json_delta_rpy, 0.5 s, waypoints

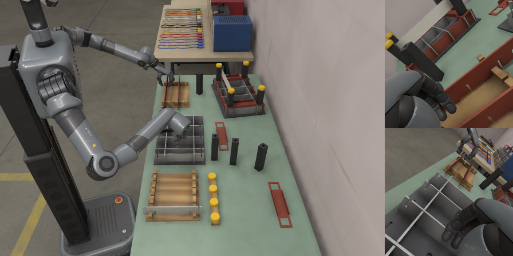R 499 -153 99, 1 4 -100, 29 96 4, 30, tips 17 23 124, 26 70 124, 6 70 124, -15 70 121. L 579 381 84, 0 0 -100, -95 32 0, 30, tips 17 -24 124, 26 -70 125, 6 -70 125, -15 -70 121. Base. Camera 239 -1153 1044, 24 73 -64, 95 -32 -1

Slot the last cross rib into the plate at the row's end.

{"right": {"position": {"x": -67.3, "y": -182.0, "z": 2.3}, "rotation": {"roll": -1.5, "pitch": 0.4, "yaw": -0.9}, "thumb": {"thumb_x": 0.1, "thumb_y": -0.3, "thumb_z": 0.0}, "index": {"index_x": -0.2, "index_y": -0.2, "index_z": 0.0}, "middle": {"middle_x": 0.0, "middle_y": 0.1, "middle_z": 0.0}, "ring": {"ring_x": -0.2, "ring_y": 0.1, "ring_z": 0.0}}, "left": {"position": {"x": 0.0, "y": 0.2, "z": -0.1}, "thumb": {"thumb_x": 0.1, "thumb_y": 0.1, "thumb_z": 0.0}, "index": {"index_x": 0.0, "index_y": -0.7, "index_z": 0.0}, "middle": {"middle_x": 0.0, "middle_y": -0.1, "middle_z": 0.0}, "ring": {"ring_x": -0.1, "ring_y": -0.1, "ring_z": 0.0}}}
